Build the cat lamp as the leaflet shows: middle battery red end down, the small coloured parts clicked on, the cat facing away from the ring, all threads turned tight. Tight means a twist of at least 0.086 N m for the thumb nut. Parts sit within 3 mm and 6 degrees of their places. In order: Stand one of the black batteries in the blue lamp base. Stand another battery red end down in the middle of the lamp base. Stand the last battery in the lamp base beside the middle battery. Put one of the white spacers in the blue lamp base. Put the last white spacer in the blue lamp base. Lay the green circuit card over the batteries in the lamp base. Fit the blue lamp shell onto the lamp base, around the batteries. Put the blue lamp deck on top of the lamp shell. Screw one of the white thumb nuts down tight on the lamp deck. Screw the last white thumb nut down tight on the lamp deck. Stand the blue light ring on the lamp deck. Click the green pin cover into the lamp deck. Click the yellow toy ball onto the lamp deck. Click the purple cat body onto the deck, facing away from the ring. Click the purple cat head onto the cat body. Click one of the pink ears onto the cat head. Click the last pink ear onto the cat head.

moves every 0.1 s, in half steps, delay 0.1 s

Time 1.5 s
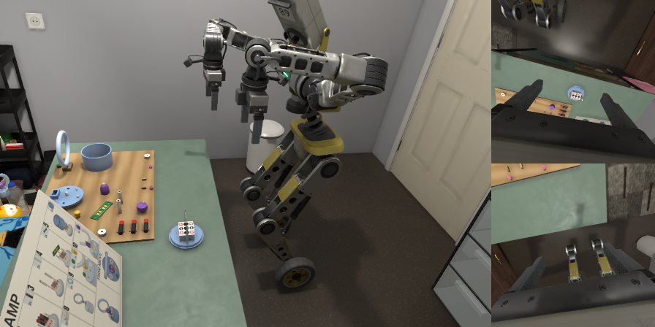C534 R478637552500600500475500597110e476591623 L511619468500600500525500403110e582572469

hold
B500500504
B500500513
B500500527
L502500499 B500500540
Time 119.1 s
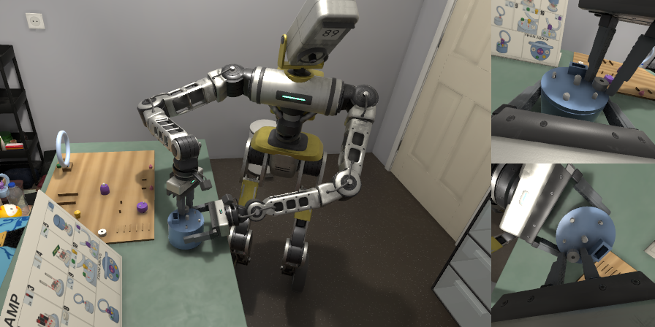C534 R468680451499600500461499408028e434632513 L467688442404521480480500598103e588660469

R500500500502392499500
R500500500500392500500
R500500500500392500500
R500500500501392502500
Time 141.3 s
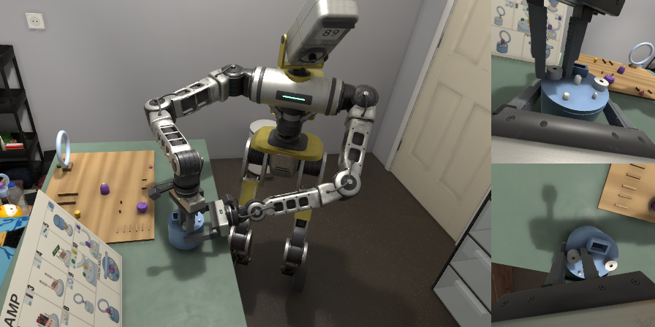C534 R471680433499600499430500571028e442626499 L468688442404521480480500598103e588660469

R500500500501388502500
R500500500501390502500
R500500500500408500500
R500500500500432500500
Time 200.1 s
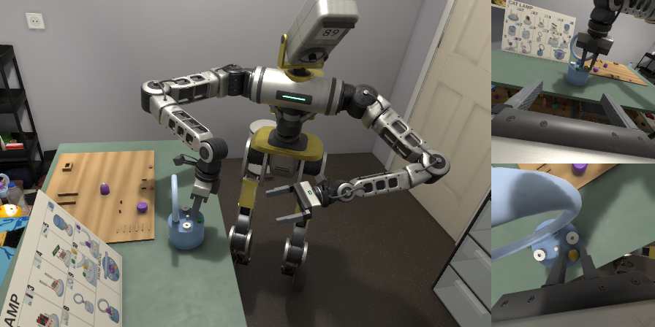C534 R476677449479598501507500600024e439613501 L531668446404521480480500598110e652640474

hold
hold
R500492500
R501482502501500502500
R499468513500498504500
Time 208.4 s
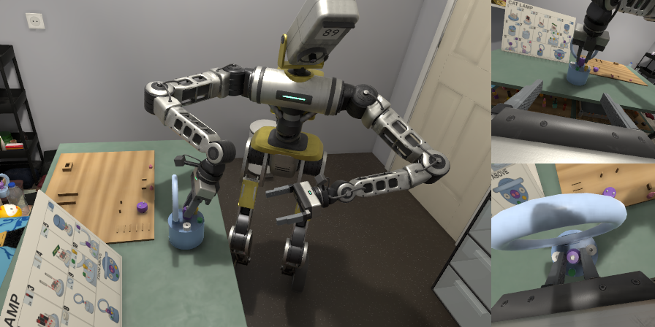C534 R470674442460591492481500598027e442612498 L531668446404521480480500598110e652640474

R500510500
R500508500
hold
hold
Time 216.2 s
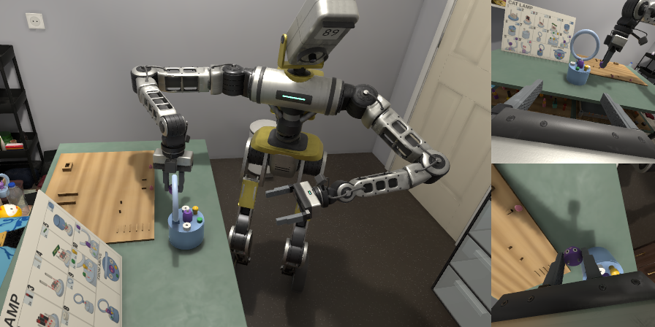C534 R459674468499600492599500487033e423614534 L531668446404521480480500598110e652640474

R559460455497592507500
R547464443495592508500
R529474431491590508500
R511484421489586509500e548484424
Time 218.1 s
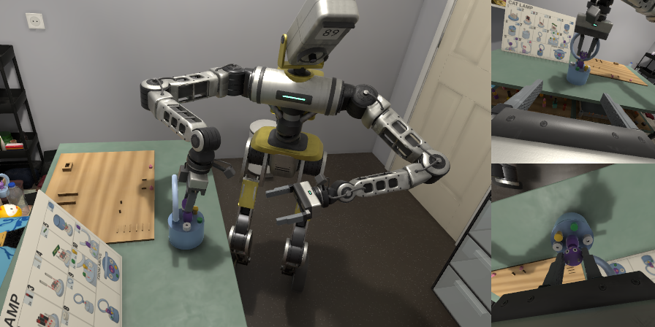C534 R471667442480598496519500402033e439612502 L531668446404521480480500598110e652640474

R500510500
R500508500
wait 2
R500514500
R500520500
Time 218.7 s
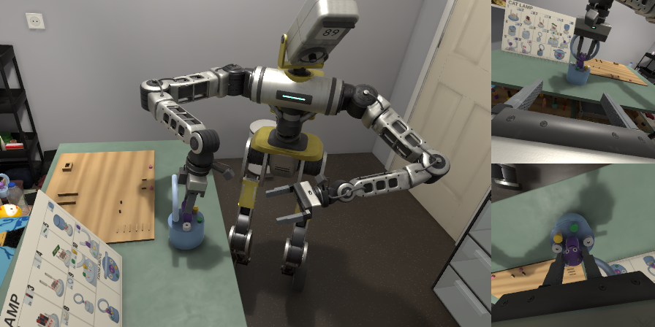C534 R471669442480598496518500402033e438613502 L531668446404521480480500598110e652640474

R500524500
R500524500
R500520500
R500518500
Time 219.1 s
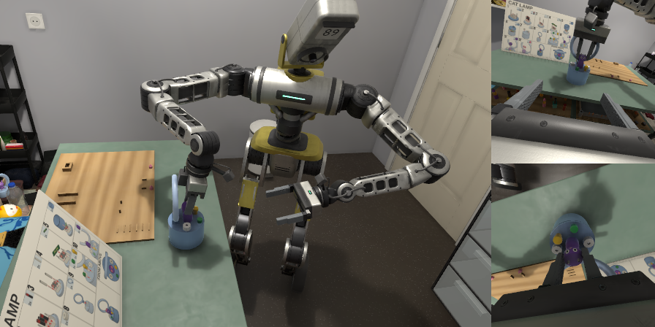C534 R471670442480598496518500402033e439613502 L531668446404521480480500598110e652640474

R500510500
R500502500
R500498500
R500496500
hold
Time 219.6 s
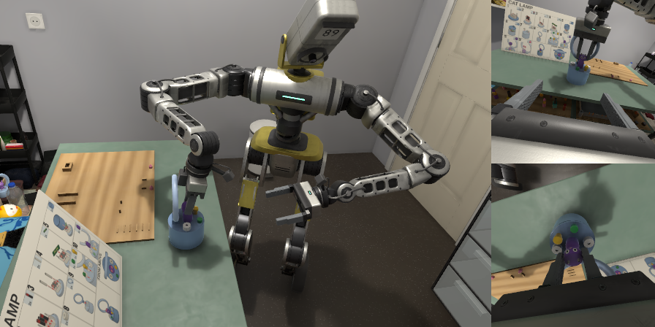C534 R471670442481598496519500402033e439613502 L531668446404521480480500598110e652640474

hold
R500496500500500500510
R500496500500500500507
hold
hold
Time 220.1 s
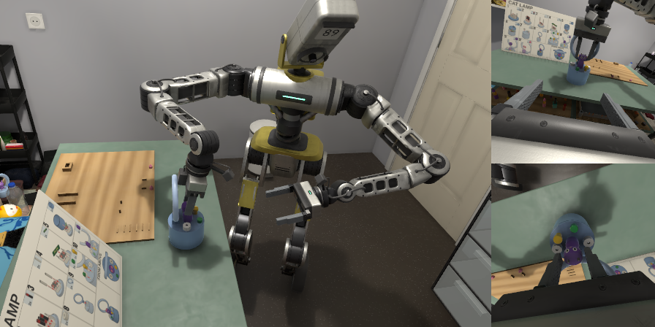C534 R471669442481598496519500402039e438613502 L531668446404521480480500598110e652640474

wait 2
R500492500
R501480502
R502464503
R503454512499502503500
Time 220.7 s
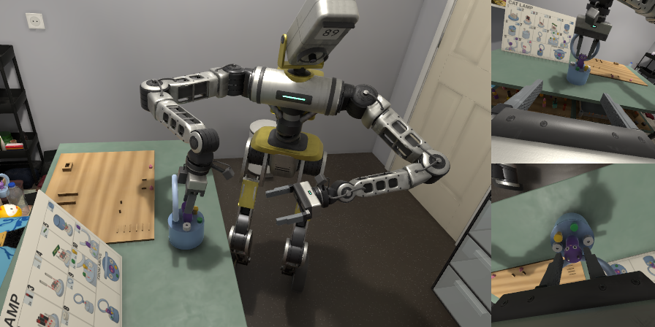C534 R471667442481598496519500402040e438612502 L531668446404521480480500598110e652640474

R508464545500506507500
R509484580499510510486
R494504601498510511500
R474520610498510511500
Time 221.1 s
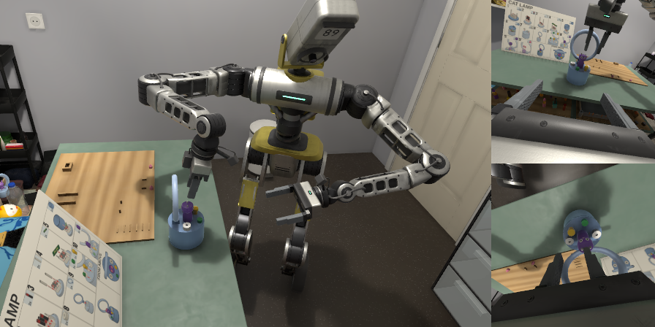C534 R472660452476597496515500401032e436609506 L531668446404521480480500598110e652640474

R454532606499510510500
R442540597501510509500
R431544588501510509500
R422546582501508509500
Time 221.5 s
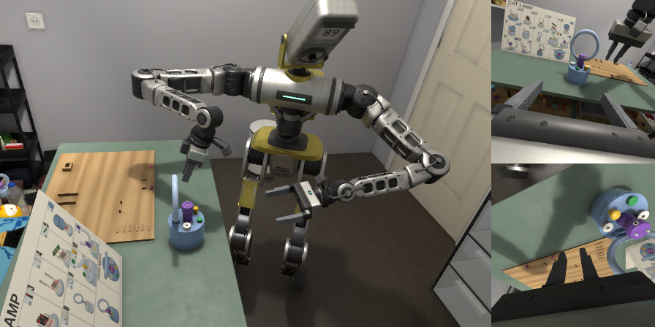C534 R463666474468595497507499400026e426612524 L531668446404521480480500598110e652640474

R414548570501506509500
R411550558503506508500
R416550543502506506500
R425546527500504504500
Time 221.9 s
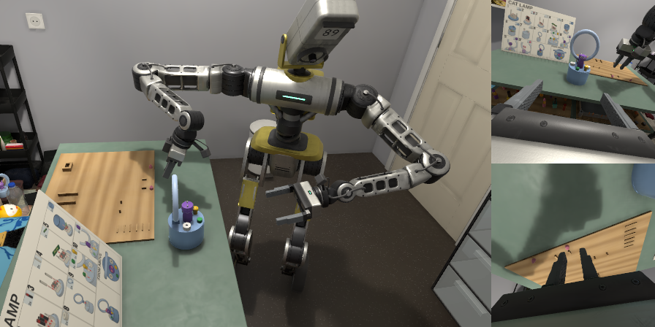C534 R445677490462593499502500400026e422615547 L531668446404521480480500598110e652640474

R443540515500504504500
R462532508
R482524502
R496516500
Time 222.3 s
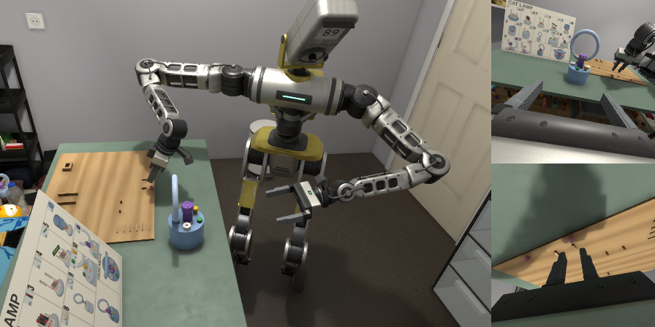C534 R432686494460592501499500400026e422616555 L531668446404521480480500598110e652640474

R500508500
hold
hold
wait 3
R502510499
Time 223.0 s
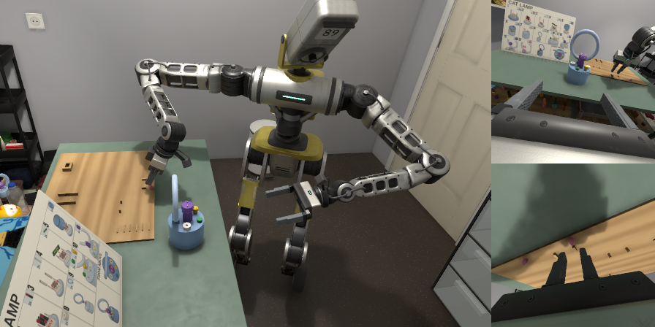C534 R431688494460591500499500400026e422616555 L531668446404521480480500598110e652640474

R501520497
R499528498
R500530500
R501524502
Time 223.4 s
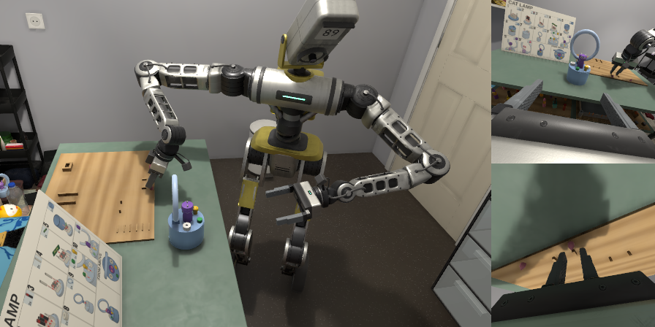C534 R431692494460591500499500400026e422617554 L531668446404521480480500598110e652640474

R500514500
R500506500
hold
R500500500500500500474
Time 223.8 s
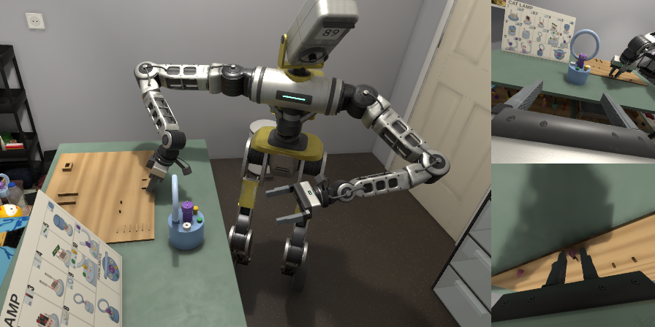C534 R431696494460591500499500400026e422618552 L531668446404521480480500598110e652640474

hold
hold
hold
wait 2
R500492500
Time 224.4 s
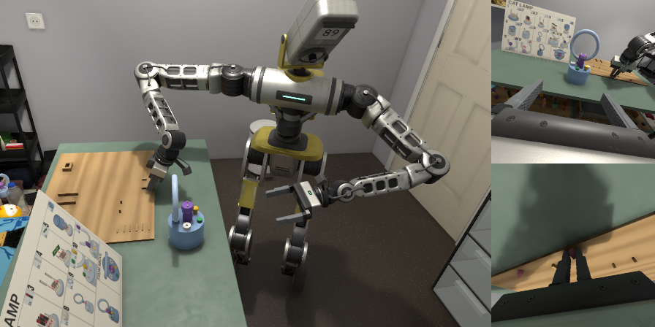C534 R431696494460591500499500400011e422618552 L531668446404521480480500598110e652640474

R503480498
R523466488500496500500
R546454472500490500500e499494465
R569444453502484499500e499490439
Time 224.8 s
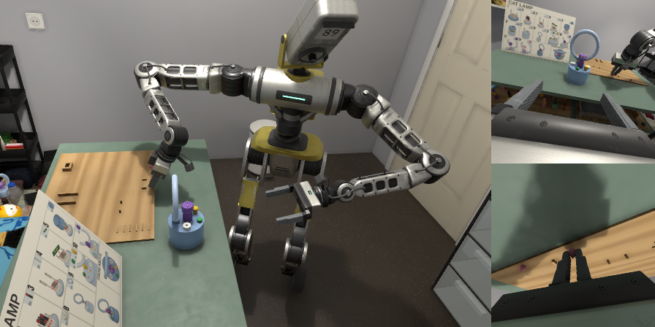C534 R435690492460592499501500400011e422617552 L531668446404521480480500598110e652640474

R581438438503480498500e504490414
R587438432503476498500
R585438426501474497500
R581440419501472497500
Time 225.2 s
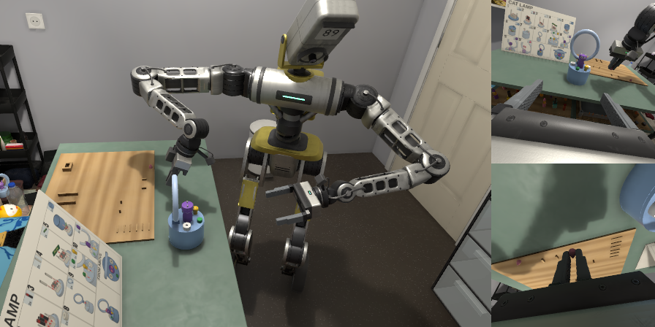C534 R453676478461592494518501402011e423615535 L531668446404521480480500598110e652640474

R579444413499470498500
R572446406499468498500e544476407
R562450400498464501500e543468422
R539460398498460501500
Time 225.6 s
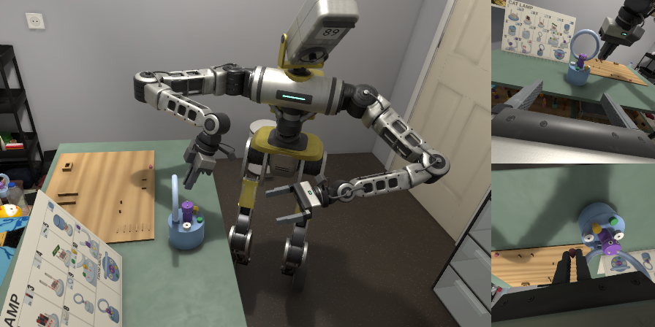C534 R469664458465592486541501409011e431611513 L531668446404521480480500598110e652640474

R517472405497460502500
R492490429496468500500
R478508455497478502500
R480516480497488502500
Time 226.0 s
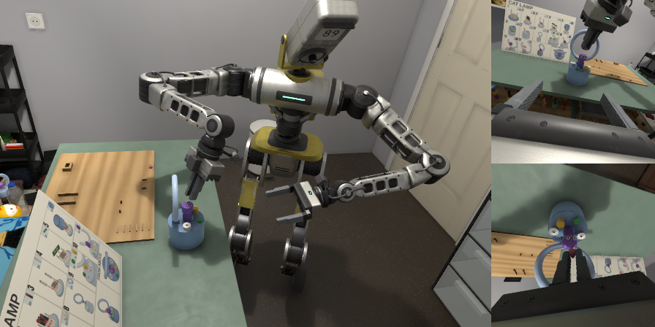C534 R472659441469592476563501422011e437607504 L531668446404521480480500598110e652640474

R492516495
hold
hold
hold
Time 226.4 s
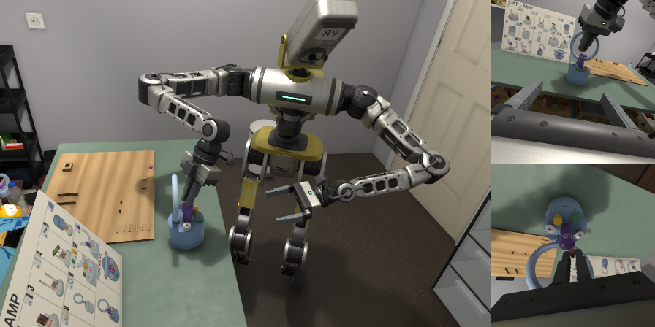C534 R470662439469591473566500424011e437609505 L531668446404521480480500598110e652640474

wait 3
R499506498502500499500
R499510498
R500512500
R500512500
R500510500
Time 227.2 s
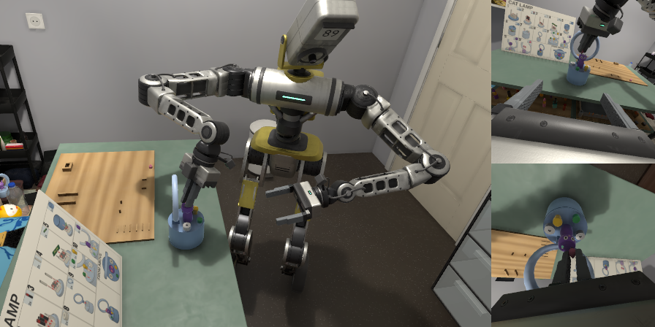C534 R470663439469592474566501424011e437610505 L531668446404521480480500598110e652640474

hold
hold
R500506500
R500514500
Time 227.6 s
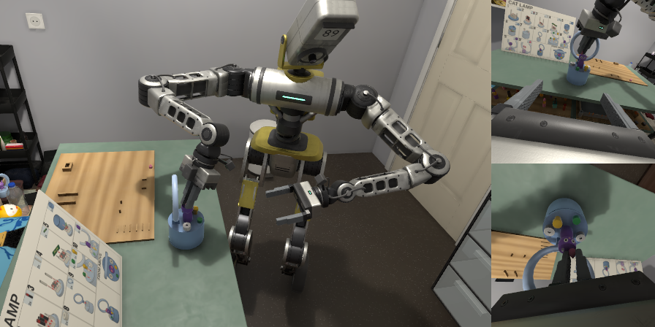C534 R470665439469591474566500424011e437610505 L531668446404521480480500598110e652640474

R498518501
R499520503
R498520501
R498518501
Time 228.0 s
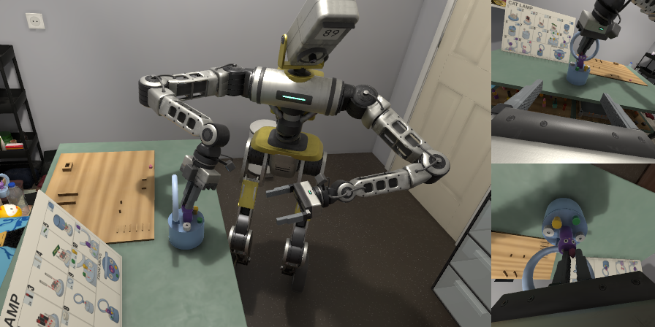C534 R470665439469591473565500424012e437611505 L531668446404521480480500598110e652640474

R499510503
R499502503
R498498501
R498496501
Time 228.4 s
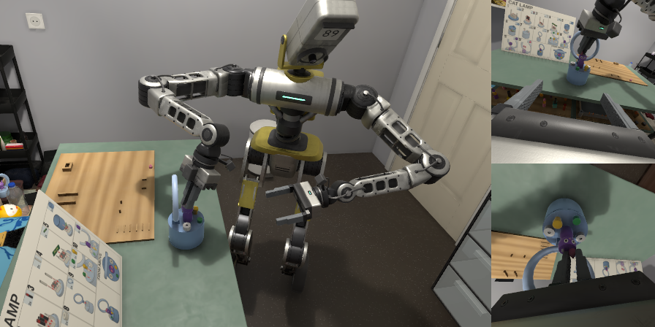C534 R470665439469591474566500425011e437610505 L531668446404521480480500598110e652640474

hold
R500496500
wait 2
R500496500500500500510
R500496500500500500508
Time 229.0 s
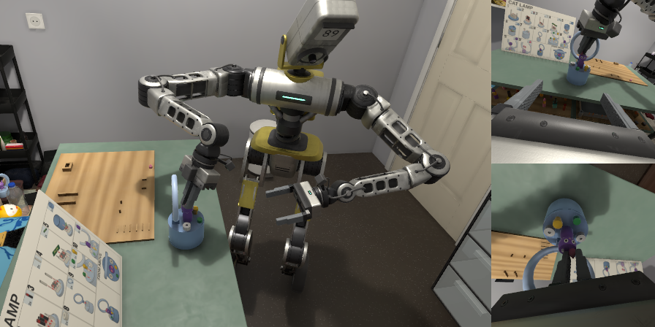C534 R470665439469592474566500424011e436610505 L531668446404521480480500598110e652640474

hold
hold
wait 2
R500492500
R501482502
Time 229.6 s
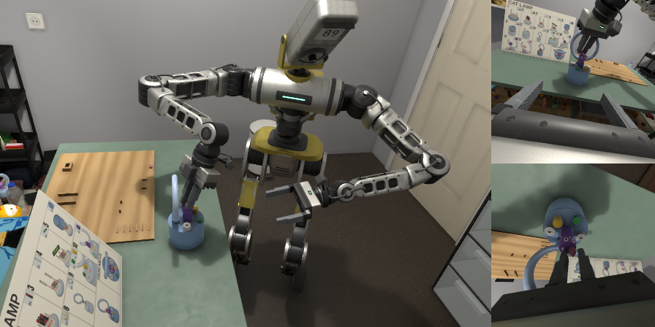C534 R470664439469592474565500424019e436610505 L531668446404521480480500598110e652640474

R504470507498504497500
R505466518495512492500
R505488552489528476500
R501516583482544461507e450514585
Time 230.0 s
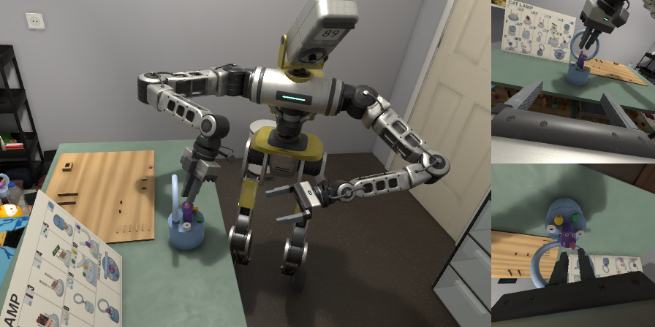C534 R471659441471592473562497422019e435608506 L531668446404521480480500598110e652640474

R488534599480552454500
R474538603481554453500
R459538603487554454500
R450534599488550455500
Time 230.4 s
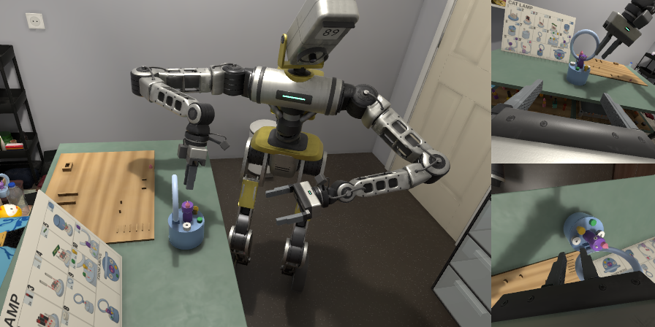C534 R468664461491594467525470408026e424613532 L531668446404521480480500598110e652640474

R442532595489548457500
R438530592491546456500
R434528590493544457500e550484658
R431524588494542458500e563486641
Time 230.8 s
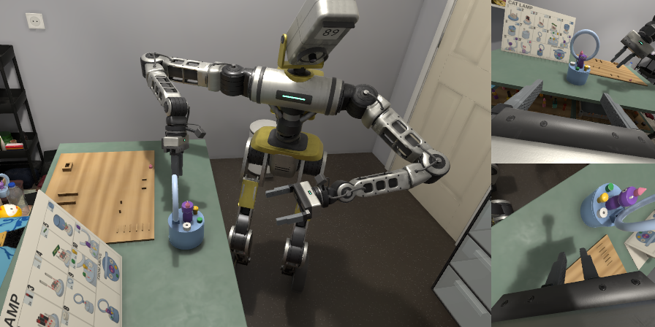C534 R456671482509591459478462410026e425612571 L531668446404521480480500598110e652640474

R431524588494542458500e567490611
R429526589496542457500e566498591
R431526588496540457500e560512571
R434526586496538457500e551522557
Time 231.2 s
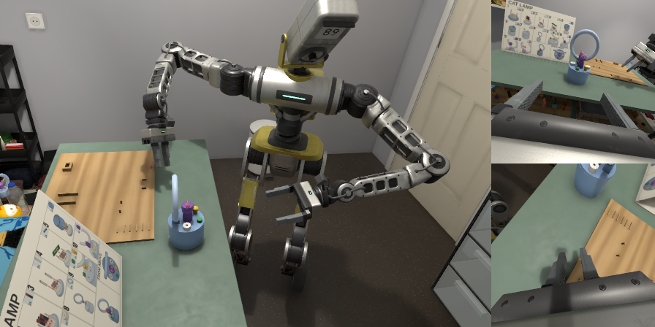C534 R441677502523584450439472425026e439610597 L531668446404521480480500598110e652640474

R444526579498534461500e542528539
R456526569499528465500e527524523
R471526555497520473500e519520514
R483524540498514482500e513518508
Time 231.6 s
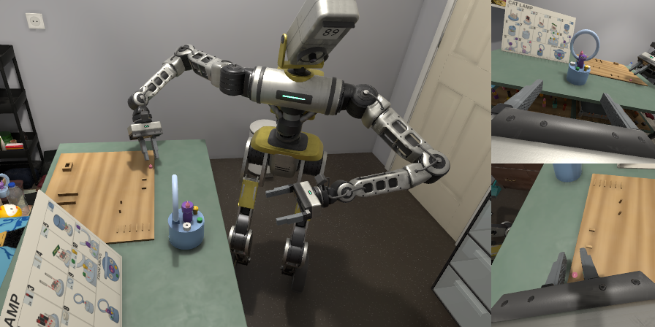C534 R428683519532574441417493445026e448616607 L531668446404521480480500598110e652640474

R491520520501508490500
R498516504
hold
R500502500
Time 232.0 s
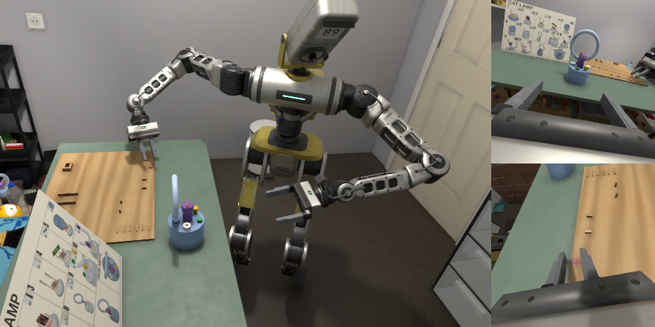C534 R425687524535571438413500451026e450618608 L531668446404521480480500598110e652640474

hold
hold
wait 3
R500510500
R500520500
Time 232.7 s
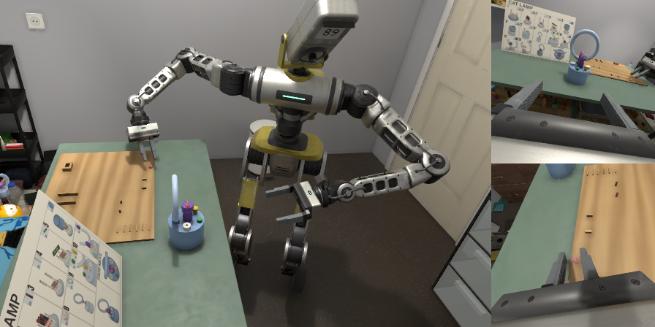C534 R426687524535571439413500451026e450618608 L531668446404521480480500598110e652640474

R500528500
R500530500
R500522500
R500514500
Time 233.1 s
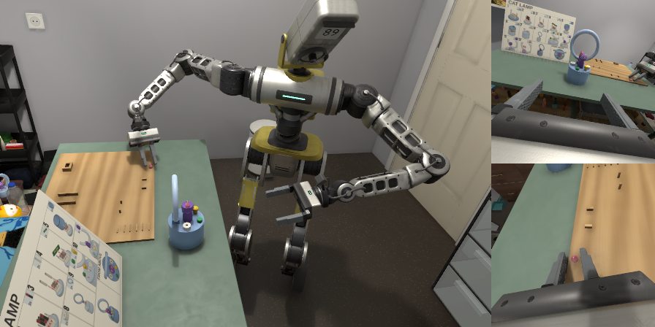C534 R426694524535571439413500451026e448620606 L531668446404521480480500598110e652640474

hold
R500502500
R500500500500500500474
hold
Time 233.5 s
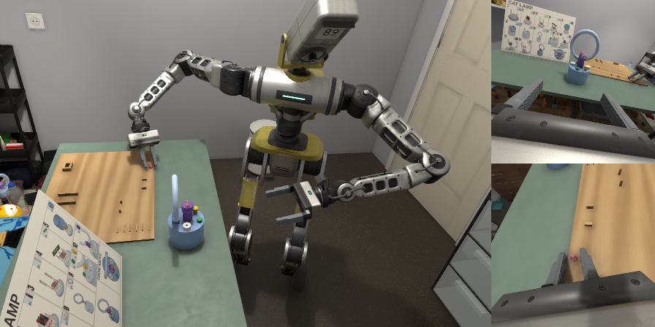C534 R426695524535571439413500451026e448621606 L531668446404521480480500598110e652640474

hold
hold
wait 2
R500492500
R501480497498496504500e506498506
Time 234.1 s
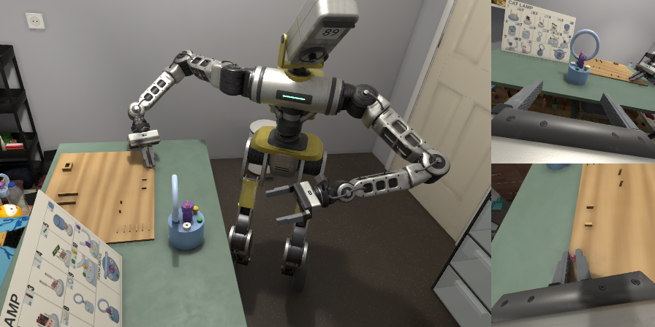C534 R426695524535571439413500451012e448621606 L531668446404521480480500598110e652640474

R507466486489476524500e514506510
R512454471477456546500e514506510
R518446458472444556500e509506506
R523446451471440559500e503508501
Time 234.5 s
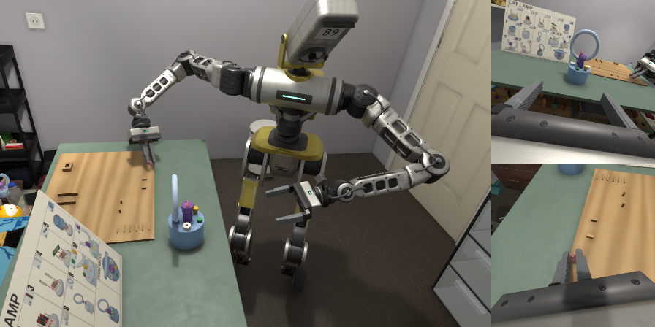C534 R427688521533571438425480437012e450621608 L531668446404521480480500598110e652640474

R527446447471438562500e498508497
R529448445472438563500e496514493
R531448444474438562500e488510489
R531450444475438561500e481510481
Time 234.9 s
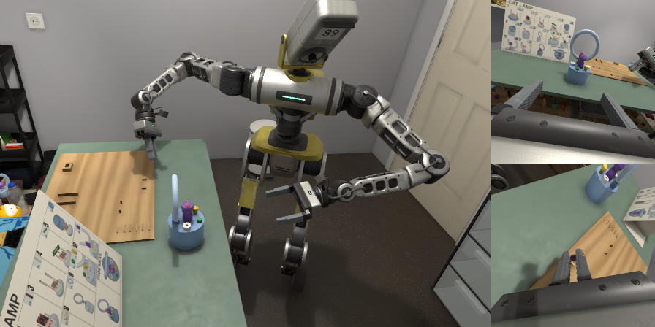C534 R433676510528572437479441422012e450623607 L531668446404521480480500598110e652640474

R533454445475438561500
R533456445476438563500
R535460444478438562500
R537462443479438564500e463500462
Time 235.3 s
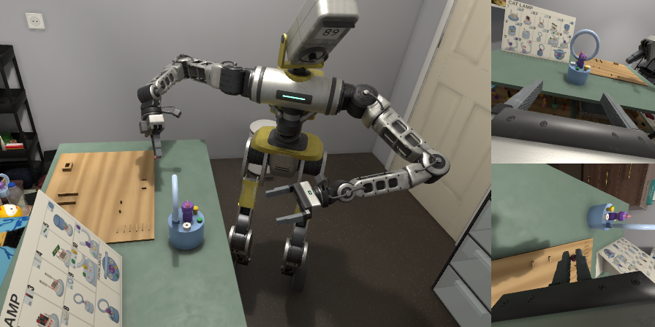C534 R440665497524573436545433441012e445624603 L531668446404521480480500598110e652640474

R538466444479438564500e462496456
R537468447481438562500e461490454
R537472447484438563500e459488443
R537474447482438564500
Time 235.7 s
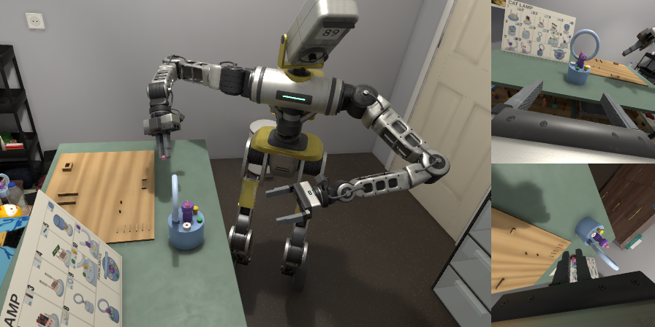C534 R448658485519574435591462484012e436622593 L531668446404521480480500598110e652640474

R536476448485438565500
R537480450486438564500
R537484450486436564500
R535486451487436565500
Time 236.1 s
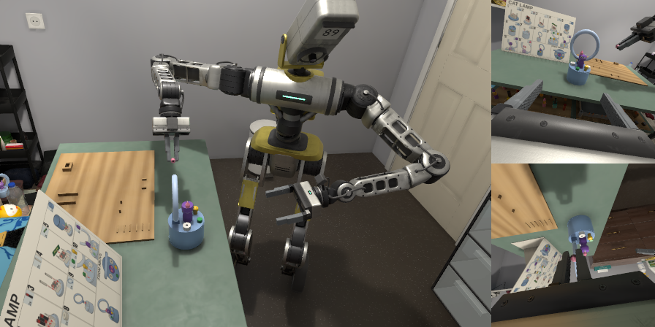C534 R456652474514574434594511532012e428618579 L531668446404521480480500598110e652640474

R534490454487438565500
R533492455489438564500
R531496456492438565500
R529500457493438566500
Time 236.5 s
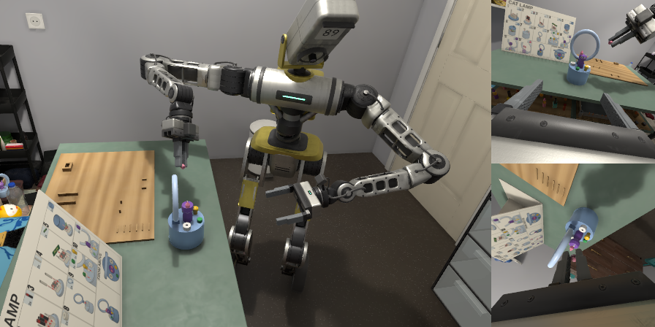C534 R464650463509573433552554566012e423613562 L531668446404521480480500598110e652640474

R526502459493438566500
R522502464493442562500e502480441
R515502479496464538500e502484463
R505500492499488513500
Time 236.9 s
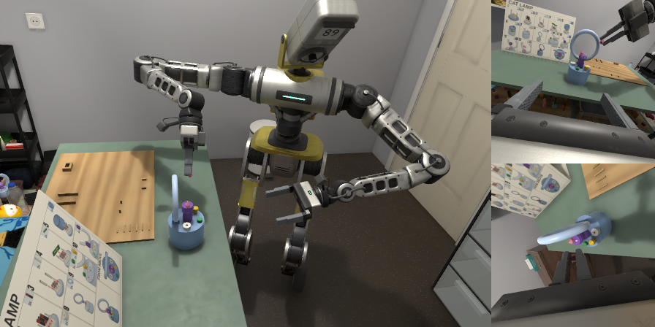C534 R470650454504573432486568572012e422609547 L531668446404521480480500598110e652640474

hold
hold
R507504486500474529500
R515510471498446559500
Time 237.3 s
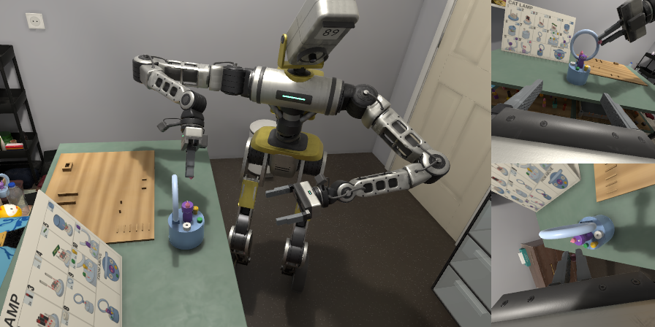C534 R471650453504573432478567571012e422609546 L531668446404521480480500598110e652640474

R514516467499438568500
R508518471499438568500
R501520476499438568500
R495522477500440567500e505488475
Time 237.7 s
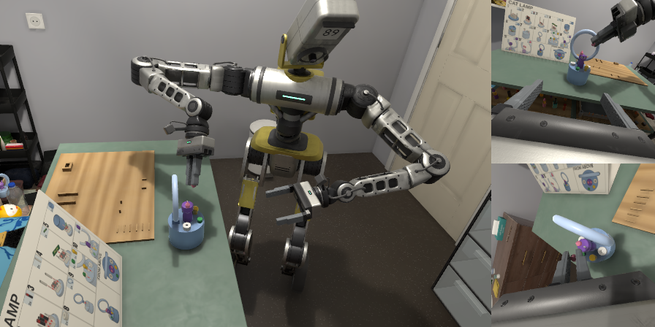C534 R473653447499572431424544547012e423607536 L531668446404521480480500598110e652640474

R487526484500448559500e503492486
R482526490502458547500e503498493
R486524497501476528500
R497516499
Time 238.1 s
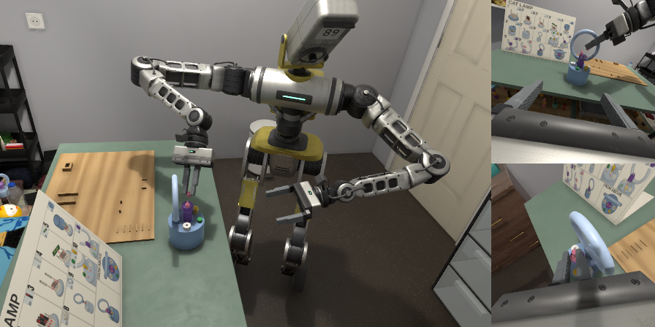C534 R471659443495571430401504511012e424606532 L531668446404521480480500598110e652640474

R500508500500498500500
hold
hold
R500500500
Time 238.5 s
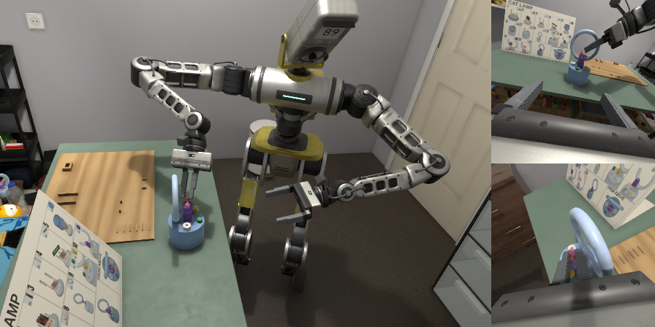C534 R470661443495571430400500507012e424606532 L531668446404521480480500598110e652640474

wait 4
R501504502498500501500
R501510502496500500500
R500514500
R500512500
